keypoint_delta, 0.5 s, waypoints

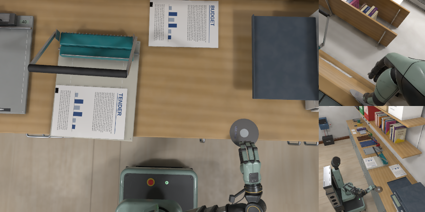R 315 1085 -40, -9 54 84, -6 -84 53, 36, tips 15 21 124, 21 72 125, 4 72 125, -13 73 122. Camera 1130, -1 99 12, 100 1 0

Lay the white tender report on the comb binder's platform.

R526556477504473523507474507t500500500i500499500m500500500r500500500
